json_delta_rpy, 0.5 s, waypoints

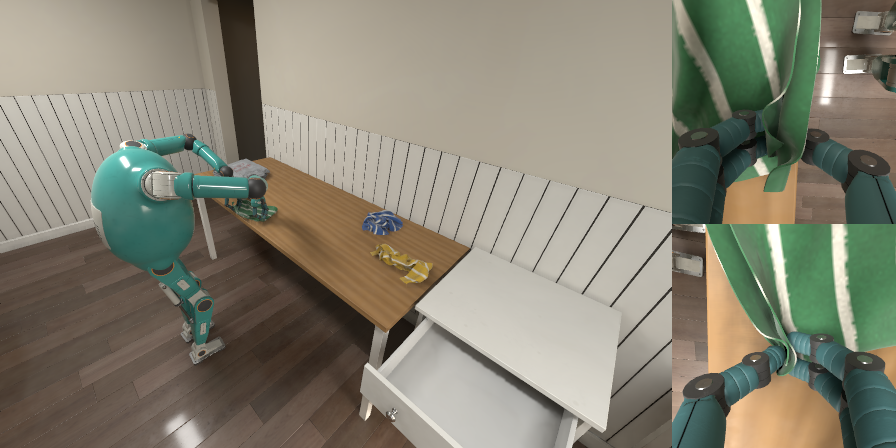R 471 -123 829, 9 1 -100, 97 21 9, 0, tips 0 -7 144, 12 10 146, -12 8 145. L 418 91 820, 5 -1 -100, -100 5 -6, 2, tips 0 9 143, 12 -10 145, -12 -11 145. Base. Camera -248 -1391 1666, 62 58 -52, 70 -71 5

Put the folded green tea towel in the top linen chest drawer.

{"right": {"position": {"x": 21.6, "y": 1.3, "z": 108.0}, "rotation": {"roll": -0.2, "pitch": -1.9, "yaw": -3.9}, "thumb": {"thumb_x": 0.0, "thumb_y": 10.9, "thumb_z": -5.2}, "index": {"index_x": 0.0, "index_y": -10.7, "index_z": -4.1}, "middle": {"middle_x": 0.0, "middle_y": -8.0, "middle_z": -3.4}}, "left": {"position": {"x": 65.9, "y": 9.8, "z": 118.1}, "rotation": {"roll": 1.0, "pitch": -4.0, "yaw": -4.9}, "grip": 0.00, "thumb": {"thumb_x": 0.0, "thumb_y": -9.1, "thumb_z": -4.2}, "index": {"index_x": 0.0, "index_y": 6.0, "index_z": -2.5}, "middle": {"middle_x": 0.0, "middle_y": 8.2, "middle_z": -3.0}}, "base": {"forward": 0.1, "left": 0.0, "turn_left": 0.0}}
